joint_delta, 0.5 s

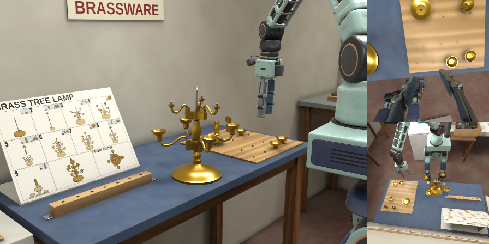R joints 44 36 8 97 -4 47 -39, 447 -316 170, 3 1 -100, 9 -100 -1, 60. Torso joints 402. Base. Camera -206 958 460, 61 -76 -23, -78 -63 -1

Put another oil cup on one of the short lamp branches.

R554661504354453496417500 B500500500
